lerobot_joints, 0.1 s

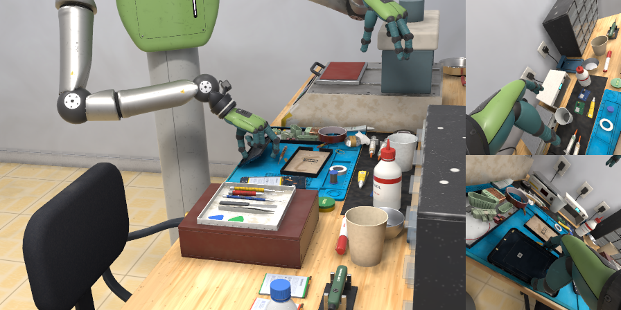R joints 31 11 -85 104 11 -56 31, 299 178 22, 6 11 -99, 46 88 12, 64, tips 15 9 124, 24 88 126, 6 88 125, -10 40 66, -21 39 60. L joints 1 65 16 124 48 -92 46, 444 459 296, 0 0 -100, -90 -44 0, 96, tips 15 12 123, 23 -106 124, 6 -106 125, -10 -40 66, -22 -39 60. Camera 1789 -110 644, -92 13 -38, 17 98 -7
{"right_j1.pos": 30.9, "right_j2.pos": 10.9, "right_j3.pos": -85.3, "right_j4.pos": 104.1, "right_j5.pos": 10.8, "right_j6.pos": -55.7, "right_j7.pos": 31.2, "right_grip.pos": 67, "right_thumb_x.pos": 15.3, "right_thumb_y.pos": 9.4, "right_thumb_z.pos": 124.4, "right_index_x.pos": 23.5, "right_index_y.pos": 88.2, "right_index_z.pos": 125.6, "right_middle_x.pos": 6.4, "right_middle_y.pos": 88.4, "right_middle_z.pos": 125.4, "right_ring_x.pos": -9.7, "right_ring_y.pos": 40.2, "right_ring_z.pos": 66.5, "right_little_x.pos": -20.9, "right_little_y.pos": 39.4, "right_little_z.pos": 60.0, "left_j1.pos": 0.7, "left_j2.pos": 65.2, "left_j3.pos": 16.1, "left_j4.pos": 123.9, "left_j5.pos": 48.0, "left_j6.pos": -92.3, "left_j7.pos": 45.7, "left_grip.pos": 100, "left_thumb_x.pos": 15.1, "left_thumb_y.pos": 12.3, "left_thumb_z.pos": 123.0, "left_index_x.pos": 23.2, "left_index_y.pos": -105.5, "left_index_z.pos": 124.3, "left_middle_x.pos": 5.9, "left_middle_y.pos": -106.1, "left_middle_z.pos": 125.3, "left_ring_x.pos": -9.8, "left_ring_y.pos": -40.4, "left_ring_z.pos": 66.3, "left_little_x.pos": -21.5, "left_little_y.pos": -38.6, "left_little_z.pos": 59.9}

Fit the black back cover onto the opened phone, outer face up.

{"right_j1.pos": 30.9, "right_j2.pos": 11.1, "right_j3.pos": -85.4, "right_j4.pos": 104.0, "right_j5.pos": 10.8, "right_j6.pos": -55.5, "right_j7.pos": 31.1, "right_grip.pos": 78, "right_thumb_x.pos": 14.3, "right_thumb_y.pos": -1.6, "right_thumb_z.pos": 123.4, "right_index_x.pos": 23.4, "right_index_y.pos": 87.8, "right_index_z.pos": 125.6, "right_middle_x.pos": 6.1, "right_middle_y.pos": 87.9, "right_middle_z.pos": 125.3, "right_ring_x.pos": -9.8, "right_ring_y.pos": 40.3, "right_ring_z.pos": 66.2, "right_little_x.pos": -20.6, "right_little_y.pos": 39.4, "right_little_z.pos": 60.1, "left_j1.pos": 0.7, "left_j2.pos": 65.2, "left_j3.pos": 16.1, "left_j4.pos": 123.9, "left_j5.pos": 48.0, "left_j6.pos": -92.4, "left_j7.pos": 45.7, "left_grip.pos": 100, "left_thumb_x.pos": 15.0, "left_thumb_y.pos": 11.9, "left_thumb_z.pos": 123.1, "left_index_x.pos": 22.6, "left_index_y.pos": -105.6, "left_index_z.pos": 124.3, "left_middle_x.pos": 5.5, "left_middle_y.pos": -106.2, "left_middle_z.pos": 125.3, "left_ring_x.pos": -9.8, "left_ring_y.pos": -40.5, "left_ring_z.pos": 66.1, "left_little_x.pos": -21.3, "left_little_y.pos": -38.6, "left_little_z.pos": 59.9}
